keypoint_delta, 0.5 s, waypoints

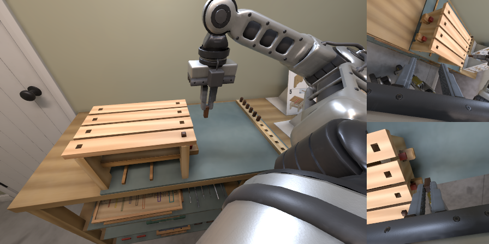R 70 221 341, 0 100 0, 99 -1 15, 11. L -384 133 106, 42 72 55, 75 -61 23, 44. Base. Camera 460, 0 64 76, 100 0 0

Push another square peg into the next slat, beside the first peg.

R426475467510499501488499498 L500500500 B500500500
